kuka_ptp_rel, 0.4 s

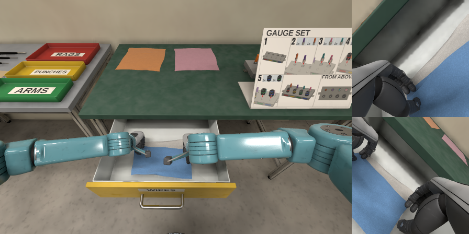R joints 71 25 -93 115 29 -88 91, 429 -44 790, -10 0 -99, 99 3 -10, 28, tips 15 25 124, 21 68 125, 4 68 125. L joints 66 39 -95 101 23 -62 81, 498 157 712, -6 0 -100, -100 4 6, 18, tips 16 -35 121, 21 -65 124, 4 -71 123. Torso joints 260. Base. Head 0 49. Camera 165 0 1311, 66 0 -75, 0 -100 0

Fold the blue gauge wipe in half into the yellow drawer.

R: GRIP(27.9)
L: PTP_REL {A1 0.53, A2 -0.53, A3 0.22, A4 -1.39, A5 1.83, A6 0.50, A7 -1.30}
L: GRIP(0.0)
L: SET_thumb({thumb_x -1.0, thumb_y 1.1, thumb_z 2.0})
L: SET_index({index_x 0.5, index_y 2.0, index_z 0.5})
L: SET_middle({middle_x 0.0, middle_y 4.5, middle_z 0.2})
